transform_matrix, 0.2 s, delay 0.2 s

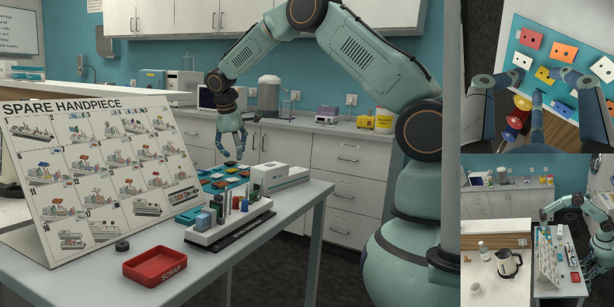R 549 -190 72, -5 -33 -94, 16 93 -33, 42, tips 0 -29 146, 25 15 146, -25 14 147. Base. Camera -75 800 327, 53 -82 -22, -83 -55 4
matrix: -0.987 0.156 -0.047 0.549 0.163 0.930 -0.330 -0.190 -0.008 -0.334 -0.943 0.072; gripper: 0.042; thumb: 0.000 -0.029 0.146; index: 0.025 0.015 0.146; middle: -0.025 0.014 0.147
base: 0.000 0.000 0.000

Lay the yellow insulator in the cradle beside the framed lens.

matrix: -0.994 0.108 -0.033 0.557 0.113 0.933 -0.342 -0.198 -0.006 -0.343 -0.939 0.040; index: 0.025 0.014 0.146; middle: -0.025 0.014 0.146
